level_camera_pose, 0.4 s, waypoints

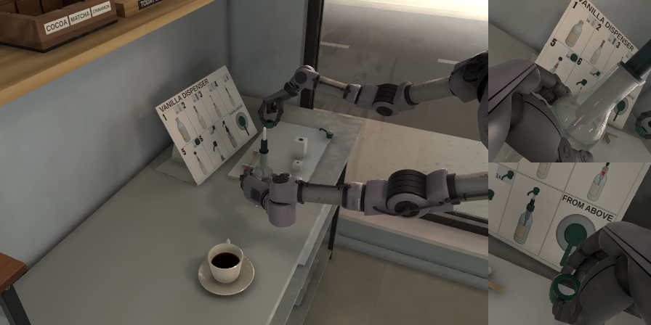R 100 829 1488, -14 93 -33, -92 0 38, 29, tips 15 25 124, 23 70 125, 5 70 125, -11 40 59, -27 37 54. L 58 798 1096, 28 26 92, 96 0 -29, 57, tips 15 -11 124, 24 -82 125, 5 -84 125, -14 -84 122, -34 -78 109. Base. Camera 1694, 0 57 82, 100 0 0
R525707622486593467408500538029t500500500i500500500m500500500r500500500l500500500 L514700524528526592596500471057t500500500i500500500m500500500r500500500l500500500 B500500500

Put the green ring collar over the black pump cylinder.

R523693600496593464401500512014t503521493i499489498m500488496r500503497l500501499 L514700524528526592596500471042t502469494i499517498m500511498r499504500l500501500
